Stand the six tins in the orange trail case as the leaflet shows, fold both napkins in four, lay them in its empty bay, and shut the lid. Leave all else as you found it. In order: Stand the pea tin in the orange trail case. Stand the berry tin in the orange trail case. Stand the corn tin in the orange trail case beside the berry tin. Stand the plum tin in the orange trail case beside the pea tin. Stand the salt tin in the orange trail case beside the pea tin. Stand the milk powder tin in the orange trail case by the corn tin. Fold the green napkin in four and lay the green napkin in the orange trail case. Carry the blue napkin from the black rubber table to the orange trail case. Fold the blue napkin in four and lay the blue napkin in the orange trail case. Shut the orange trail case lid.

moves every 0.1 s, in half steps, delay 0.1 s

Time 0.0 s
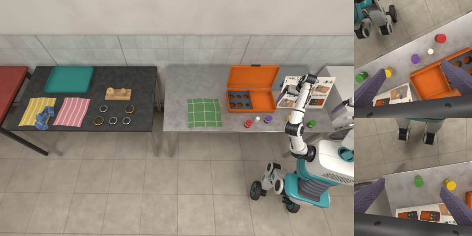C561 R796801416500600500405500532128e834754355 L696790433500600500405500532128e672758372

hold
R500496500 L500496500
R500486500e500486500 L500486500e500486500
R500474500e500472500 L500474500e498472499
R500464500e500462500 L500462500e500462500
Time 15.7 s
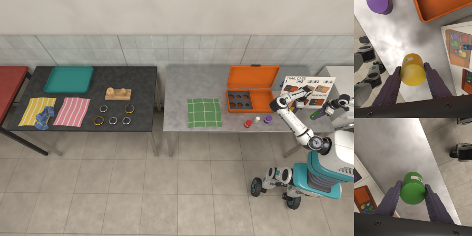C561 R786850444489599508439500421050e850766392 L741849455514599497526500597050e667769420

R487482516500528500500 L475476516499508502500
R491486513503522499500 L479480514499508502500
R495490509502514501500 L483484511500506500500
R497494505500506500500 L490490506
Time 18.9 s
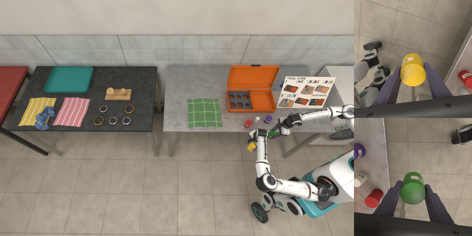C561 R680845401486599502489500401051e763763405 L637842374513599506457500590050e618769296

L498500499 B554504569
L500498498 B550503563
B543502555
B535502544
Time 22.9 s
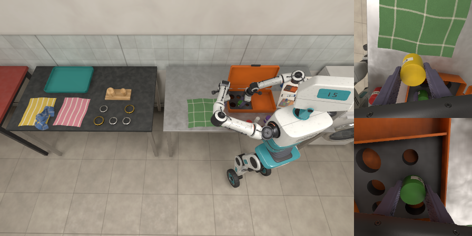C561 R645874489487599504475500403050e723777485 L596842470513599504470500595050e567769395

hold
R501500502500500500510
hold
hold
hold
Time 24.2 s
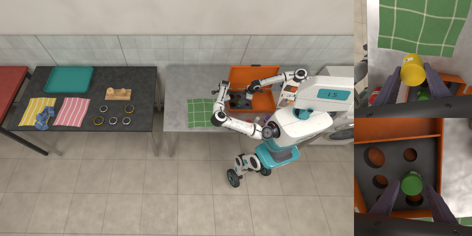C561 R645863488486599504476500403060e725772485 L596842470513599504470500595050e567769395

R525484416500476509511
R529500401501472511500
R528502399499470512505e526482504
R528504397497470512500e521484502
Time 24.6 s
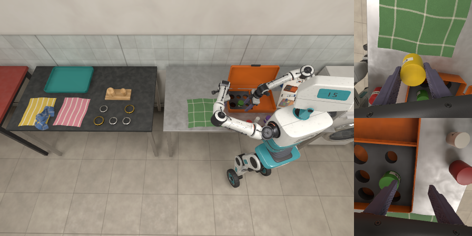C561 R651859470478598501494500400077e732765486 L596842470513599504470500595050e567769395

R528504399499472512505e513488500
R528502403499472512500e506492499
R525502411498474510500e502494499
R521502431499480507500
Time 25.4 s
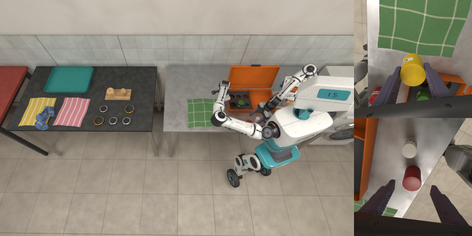C561 R659859439467594492524500403081e734761485 L596842470513599504470500595050e567769395

hold
hold
hold
hold
R492518502
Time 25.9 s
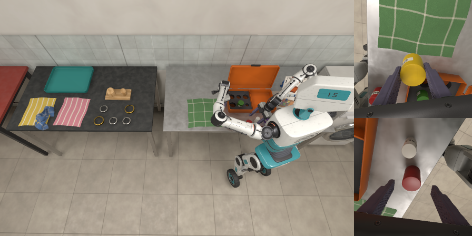C561 R659860439467594491524500403084e734761486 L596842470513599504470500595050e567769395

R486536502500500500494
R482548499
R480552496500500500489
R483548497e466530494
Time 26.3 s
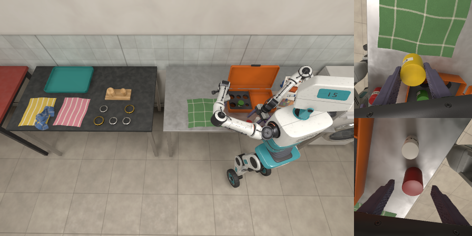C561 R656868439467594491524499403084e731766486 L596842470513599504470500595050e567769395

R488536497e475520494
R495518498e488514497
R499506498
hold
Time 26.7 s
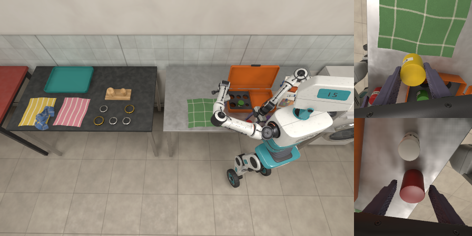C561 R654874439467594491524499403073e725771485 L596842470513599504470500595050e567769395

R500500500502500499471
hold
hold
hold
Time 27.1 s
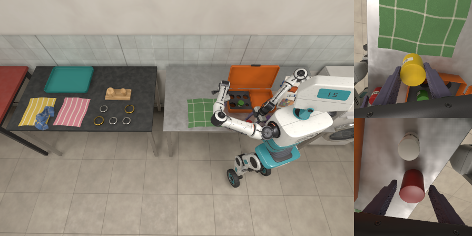C561 R654874438467594492524500403073e725771485 L596842470513599504470500595050e567769395

hold
hold
R501496502
R501480502500500500492
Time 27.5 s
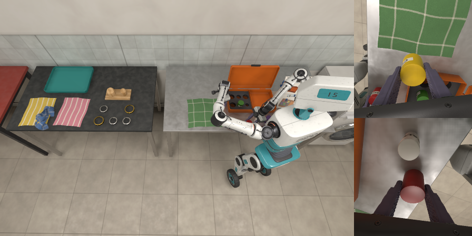C561 R654874439467594492524500403050e725771485 L596842470513599504470500595050e567769395

R500460500
R499434498
R497416503
R493414519500502500500
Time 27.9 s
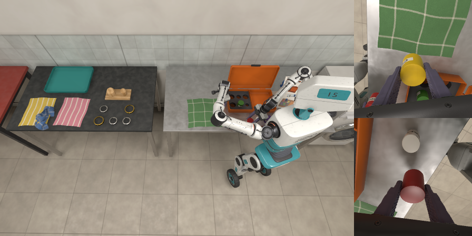C561 R654863439467594492524500403050e728766485 L596842470513599504470500595050e567769395

R486424537498504501500
R476454564498506501500e530488504
R468486588500508500500e517510508
R464502598500510500500e509524511
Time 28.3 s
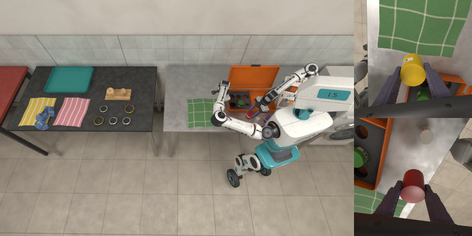C561 R650850449467594493521500402050e735759485 L596842470513599504470500595050e567769395

R465506600500512500500e505528511
R464504600503512501500e499524507
R465502600503510501500e494524505
R466504599503510501500e488524503
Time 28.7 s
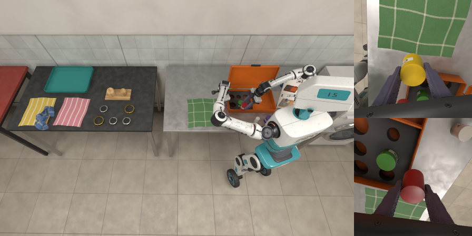C561 R642851471466594495512499401050e736765487 L596842470513599504470500595050e567769395

R466504599501510502500e481530502
R465504600501512502500e473532499
R464502598502512499500e464528493
R466502593503510501500e458528491
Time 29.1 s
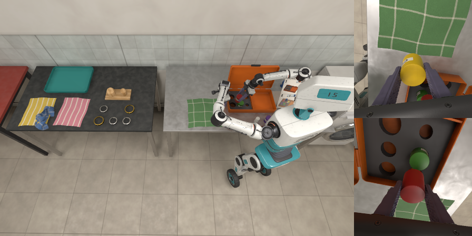C561 R635852493466594497505499400050e732772488 L596842470513599504470500595050e567769395

R469502585503508501500
R475502566503508501500
R483500545
R491498524503504501500
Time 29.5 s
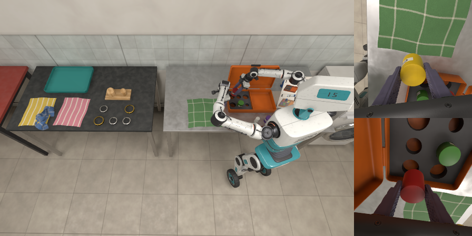C561 R629852510466594500499499400050e722778485 L596842470513599504470500595050e567769395

hold
R498500501
hold
R500502500
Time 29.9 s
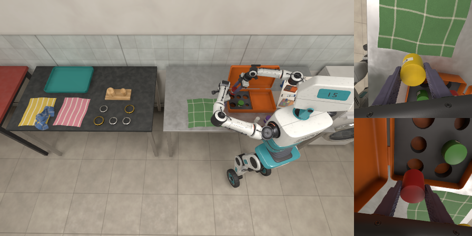C561 R628852512466594501498500400050e721779484 L596842470513599504470500595050e567769395

R499516498
R499534498
R500548500
R500554500
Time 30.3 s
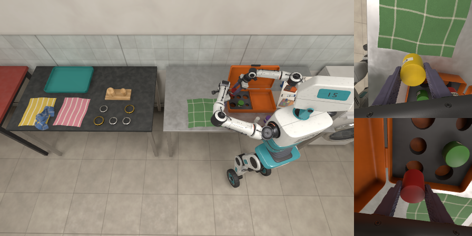C561 R628857512466594501498500400050e720782484 L596842470513599504470500595050e567769395

R500546500e495522498
R500534500e497514497
R500528500e495516498
R499530498e492514497
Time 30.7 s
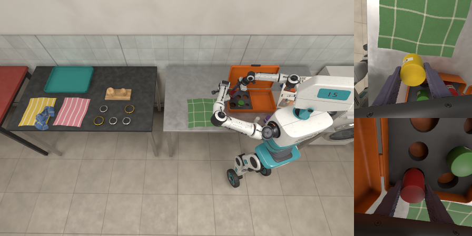C561 R628867512466594501498500400050e719787484 L596842470513599504470500595050e567768395

R500530500
R500526500
R500518500
hold
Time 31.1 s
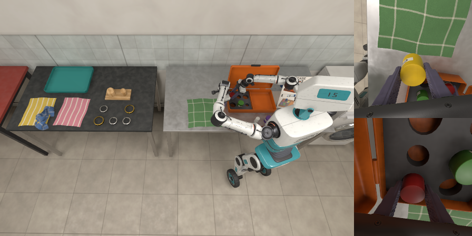C561 R628873512466594501498500400050e718790483 L596842470513599504470500595050e567769395

hold
R500502500500500500510
hold
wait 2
R500490500
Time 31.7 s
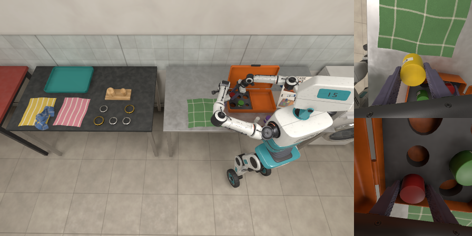C561 R628873512466594501498500400060e718791483 L596842470513599504470500595050e567769395

R500470500
R504444500
R511420499
R534420493499500498500 L509500505
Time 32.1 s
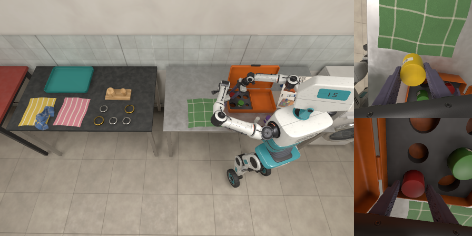C561 R628867512466594501498500400060e720787484 L596842470513599504470500595050e567769395

R569438483499502494500e573436524 L525504515500504500500
R592452480499504494503e588436523 L549508530500508500500
R600458478497504495500e592444517 L571510544500510500500
R600458478497504493500 L583512552500510500500
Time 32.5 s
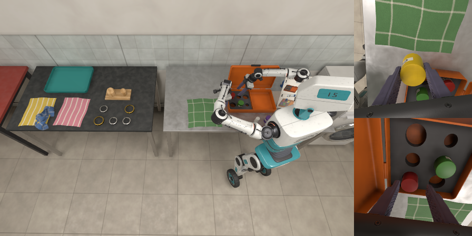C561 R641852509468595502496501400060e734774489 L602843473514599504473500596050e568768400

R600458478497504493500 L588512557502512499500
R599458476497504493500 L589514556502512499500e545496578
R599458476498504492500 L592514557502512499500e555494581
R600460478498502492503 L591512555500512500500
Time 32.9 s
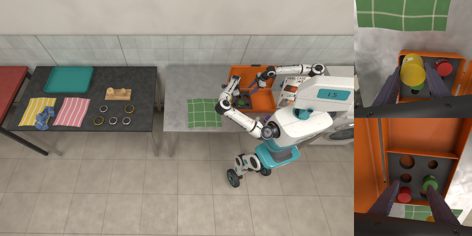C561 R663843504472596502493500400063e755764489 L621846485514599502482500598050e577767418

R600460478497502493500e585472479 L589512556502512499500
R600458478497504493500 L590514558502512499500
R599458476498504492500 L590514558502514499500
R599458476498504492500 L589514556503514501500e581514562
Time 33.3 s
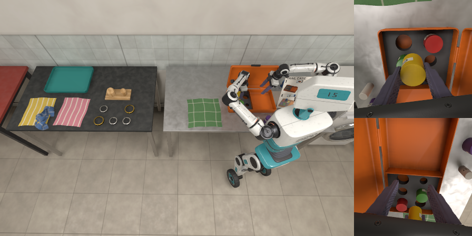C561 R685833499476597503490500400066e774758485 L641849497514599500491501600050e592769435

R600458478497504493500 L584512554503512501500e581512551
R600458478497504493504 L571510544502508499500e572516542
R599458476496504491500 L553508533502506499500e555514528
R597458477498504490505 L529504520502504499500
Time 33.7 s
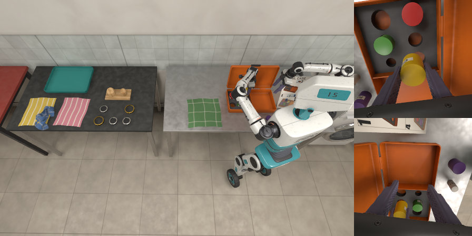C561 R706824494481598503487500401066e793756476 L659852509514599499500501600050e610772447

R599458476498504492500 L510500508
R600458478498504492500
R600456478497502493500
R597458477497504493500e550524451
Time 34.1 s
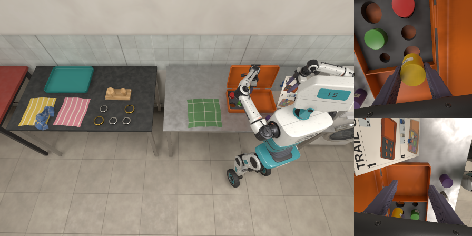C561 R728814489486599503484500401071e808760465 L663852511514599500502500600050e614774449

R594460479498504492500e543524454
R578466482498502492503e532522465
R558476487497502495500e521516475
R536486492
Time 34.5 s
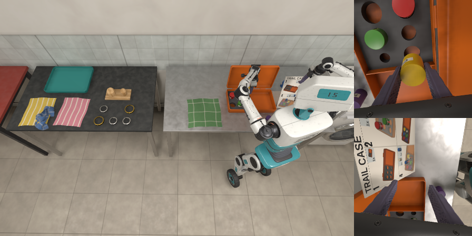C561 R747806484489599503481501402071e818766455 L663852511514599500502500600050e614774449

R516494497498500496500
hold
hold
hold
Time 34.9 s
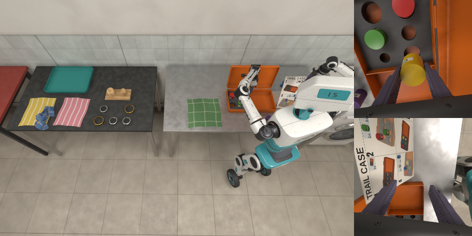C561 R752804483491600502481500402074e820767453 L663852511514599500502500600050e614774449

hold
hold
L500516500
L500534500
L498550501
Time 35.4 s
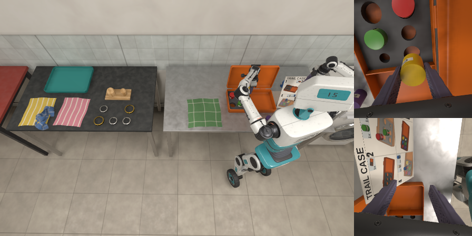C561 R752804483492600502481500402074e820767453 L663854511514599500502500600050e614774449

L498554501
L500548500
L500534500e506510504
L500528500e506508504
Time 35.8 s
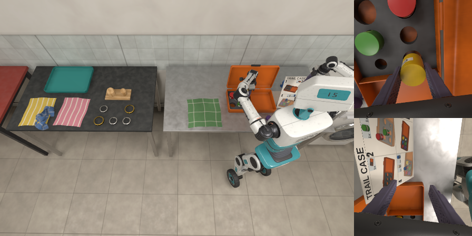C561 R752804483492600502481500402074e820767453 L663865511514599500502500600050e614781450

L500528500
L500530500
L500530500
L500518500
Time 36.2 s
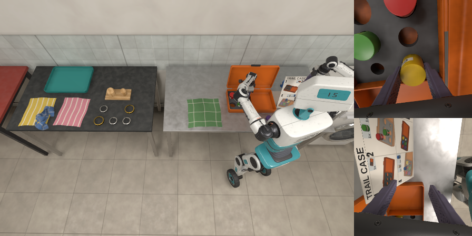C561 R752804483492600502481500402074e820767453 L663871511514599500502500600050e615784450

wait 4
L500500500500500500510
hold
hold
hold
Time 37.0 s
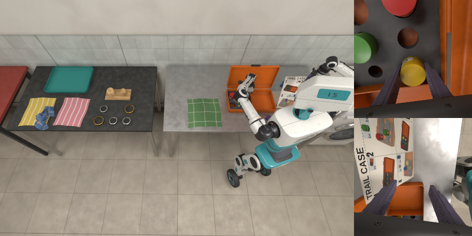C561 R752804483492600502481500402074e820767453 L663874511514599500502500600050e615785450

hold
hold
L500490500
L500472500
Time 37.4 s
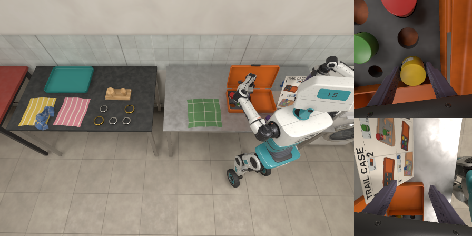C561 R752804483492600502481500402074e820767453 L663874511514599500502500600060e615785450

L502450499
L504430494e494456496
L514434474500506500504
L534464440500512500500
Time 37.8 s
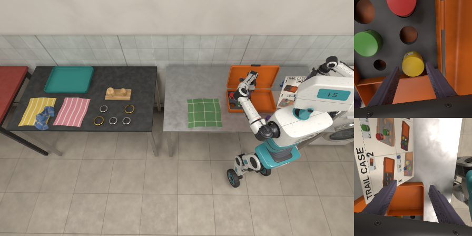C561 R752804483492600502481500402074e820767453 L664863511514599500502500600060e614779449

L547490417497516499508
L550498413499516498500e484476490
L550500413499516498503
R500500500 L552500412499516498500
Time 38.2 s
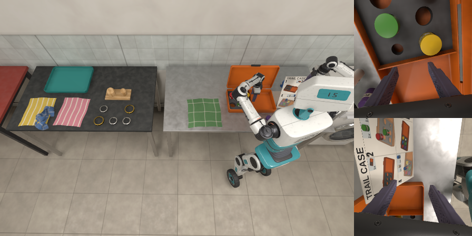C561 R752804483492600502481500402074e820767453 L673858495515599499512499599068e609772447

L552502412497516497504e504486498
L550502413497516497500
L550502413499516498504
L552500412499518498500
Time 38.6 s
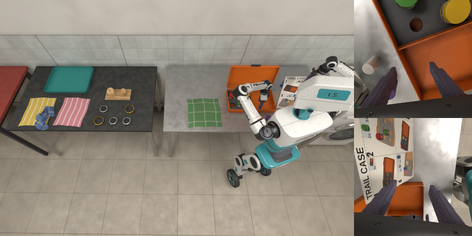C561 R752804483492600502481500402074e820767453 L684859475515599496524500597075e609769446

L551500415497516499503e526488508
L547500419497514499500e530486508
L539500431499512498500e523492507
L528500450499510498500e520496506
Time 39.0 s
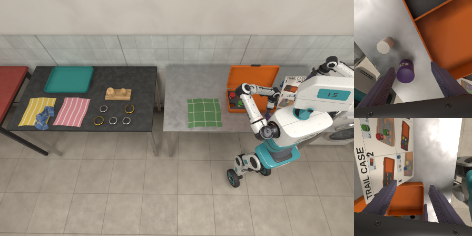C561 R752804483492600502481500402074e820767453 L694859457515599494535500594082e615766447

L515500471
L508500488
hold
hold
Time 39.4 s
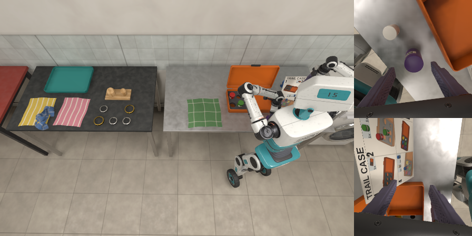C561 R752804483492600502481500402074e820767453 L699859449516599494540500592082e618765448

hold
L501518502500502500500
L503538503500502500496
L504550500
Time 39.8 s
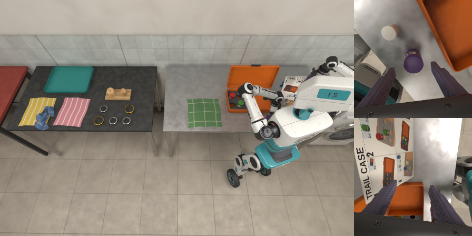C561 R752804483492600502481500402074e820767453 L699862450516598493540500592082e618766449

L508554498500500500492
L508550498
L505538497e514516507
L504520498
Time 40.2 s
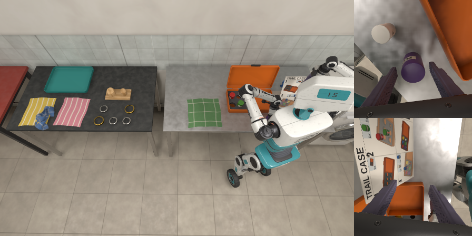C561 R752804483492600502481500402074e820767453 L700873449516598493540500591074e622773451

hold
hold
L500500500500500500471
hold
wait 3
